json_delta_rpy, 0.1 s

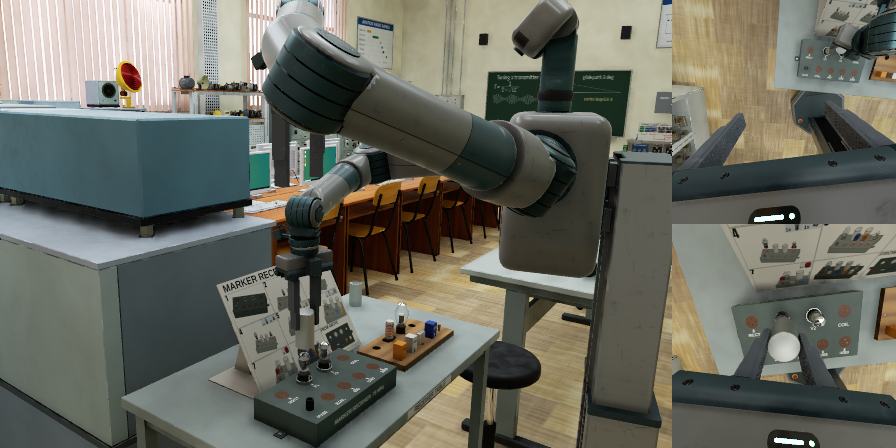R 550 73 206, -1 -1 -100, -49 -87 1, 43. L 454 302 579, 0 0 -100, 0 -100 0, 128. Base. Camera 28 1200 709, 36 -91 -21, -93 -37 2

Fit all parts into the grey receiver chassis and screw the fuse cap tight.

{"right": {"position": {"x": -0.4, "y": -0.4, "z": -15.1}, "grip": 0.25}, "left": {"position": {"x": 0.1, "y": -0.6, "z": 0.1}}}
